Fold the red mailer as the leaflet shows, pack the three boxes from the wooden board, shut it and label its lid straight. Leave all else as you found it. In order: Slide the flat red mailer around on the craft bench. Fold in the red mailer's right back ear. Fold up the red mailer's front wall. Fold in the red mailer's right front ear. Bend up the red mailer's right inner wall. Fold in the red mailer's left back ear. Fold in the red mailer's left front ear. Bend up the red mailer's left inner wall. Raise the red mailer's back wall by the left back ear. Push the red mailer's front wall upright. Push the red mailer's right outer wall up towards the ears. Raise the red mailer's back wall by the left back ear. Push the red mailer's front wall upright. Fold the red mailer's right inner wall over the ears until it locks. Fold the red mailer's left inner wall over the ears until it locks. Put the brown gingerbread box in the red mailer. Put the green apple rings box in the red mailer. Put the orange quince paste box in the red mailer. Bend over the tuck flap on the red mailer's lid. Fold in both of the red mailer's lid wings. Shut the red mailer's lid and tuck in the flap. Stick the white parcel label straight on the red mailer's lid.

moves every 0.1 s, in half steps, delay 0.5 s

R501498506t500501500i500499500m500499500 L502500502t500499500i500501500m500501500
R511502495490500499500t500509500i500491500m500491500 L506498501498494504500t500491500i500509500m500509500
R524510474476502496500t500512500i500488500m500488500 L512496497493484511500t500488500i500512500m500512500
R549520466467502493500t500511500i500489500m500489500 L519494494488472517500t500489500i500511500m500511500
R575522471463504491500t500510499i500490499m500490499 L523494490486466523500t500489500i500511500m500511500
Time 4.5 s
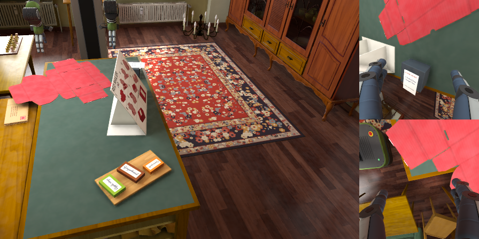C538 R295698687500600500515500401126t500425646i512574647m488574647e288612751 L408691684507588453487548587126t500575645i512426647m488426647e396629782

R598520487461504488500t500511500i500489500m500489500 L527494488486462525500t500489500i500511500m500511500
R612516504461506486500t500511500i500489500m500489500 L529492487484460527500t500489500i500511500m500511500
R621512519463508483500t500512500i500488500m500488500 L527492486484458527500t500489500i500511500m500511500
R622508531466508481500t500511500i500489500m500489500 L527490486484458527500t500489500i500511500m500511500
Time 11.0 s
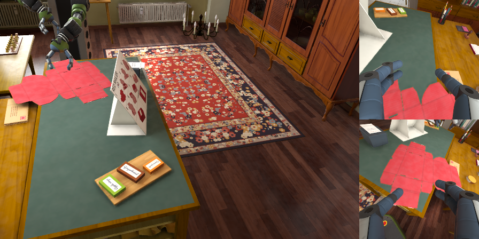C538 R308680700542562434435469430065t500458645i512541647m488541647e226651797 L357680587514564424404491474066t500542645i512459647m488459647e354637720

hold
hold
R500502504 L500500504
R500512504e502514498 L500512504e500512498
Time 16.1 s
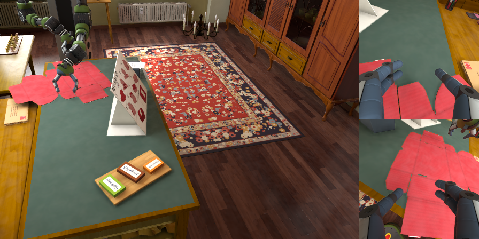C538 R337716699542562434436469430065t500458645i512541647m488541647e237682780 L358716588515564424404491473066t500542645i512459647m488459647e354666719

R500522502
hold
R498508502 L498508504
Rt500498501
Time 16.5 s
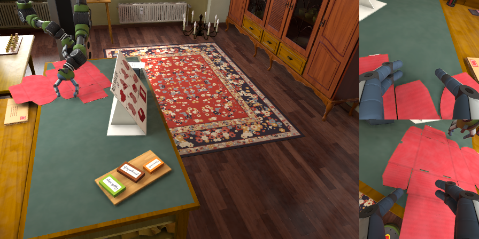C538 R336725699542562434436469430065t500458645i512541647m488541647e237682781 L358725588515564424404491473066t500542645i512459647m488459647e355664716

Rt500497501
Rt500496501 Lm500500501
R496508498 L499506506
R495506488 L503506516
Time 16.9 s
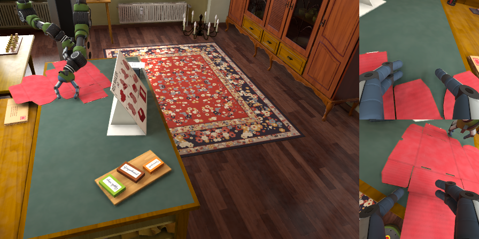C538 R337726699543561434435470430063t500460645i512541647m488541647e237682780 L358726588516563424404491473066t500542645i512459647m488459646e355663715

R488504481t500495500 L505504529
R472504493498498504500t500496501 L506504549
R454504518497496506500 L502504564
R434504542497494508500 L501504580m500497500
R420506557497492508500 L498504590
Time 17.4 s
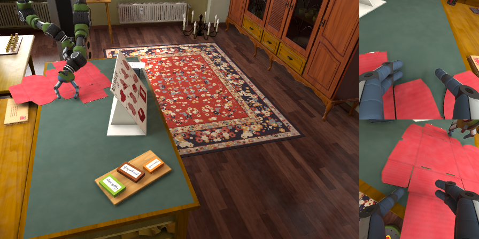C538 R336726699543561434435470430064t500459645i512541647m488541647e237682780 L358727588516563424404492473066t500542645i512459647m488459647e355663715

R414512562497490508500t500499500 L497504596m500496500
R412518562497488508500 L499504598m500496500
R408518558497488510500 L503504601m500496500
R407508552495486510500t500500499 L506504605
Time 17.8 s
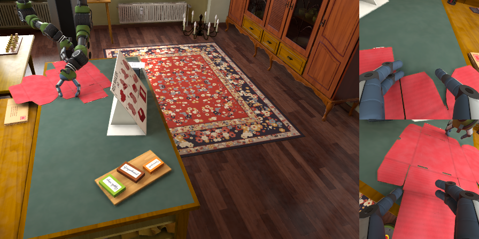C538 R333726698544561434436470429067t500457646i512541647m488541647e236682781 L359727594516563424404492473065t500542645i512459647m488462647e354667721

R403500545495486510500 L510504609504500504500
R402498541497484510500 L514502614510500505500
R403496531497484510500t500501500 L522502616511500507500m500496500
R408496522497484508500 L528502615513500507500
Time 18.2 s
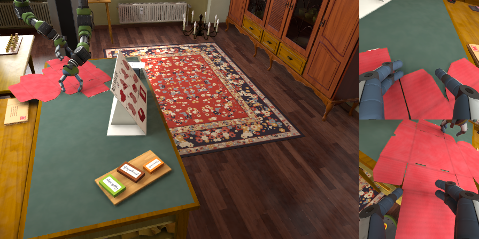C538 R318728708545562436442467426067t500457646i512541647m488541647e224680794 L358726610515563424404491473066t500542645i512459647m488460646e352677740

R421496511495484508500 L530504607512500505500
R433498504495486508500 L533504597512500505500m500497501
R446496497495486508500 L536504594512500505500
R453498492495486508500 L540504592512500505500
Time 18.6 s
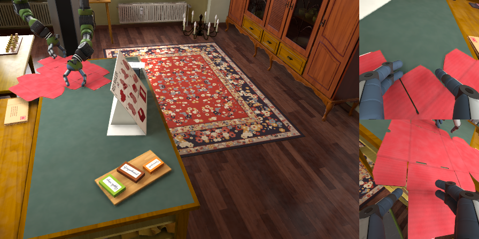C538 R305728714547563438449463423066t500457645i512541647m488541647e219678803 L360726624514565425404491474066t500542645i512459647m488459646e351680752

R461498488497486508500 L542504592512500505500
R467498485497486508500 L542504592512500505500
R475496484497486508500 L542504590512500505500
R480496482495486508500 L542504588510500505500m500495500
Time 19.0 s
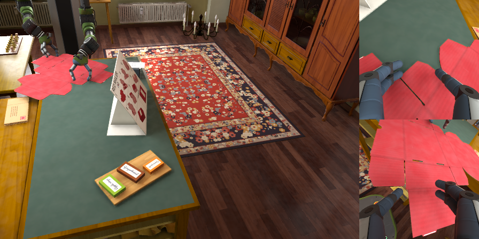C538 R292728716550564441457459419065t500458645i512541647m488541647e221675812 L365726640513569429404490473066t500542645i512459647m488459646e349682765

R486498483495486508500 L544504590510500505500m500494500
R490498481495486508500 L544504592510500505500
R494498479495486508500 L547504603512500505500
R498498478497484508500 L548504609513502507500
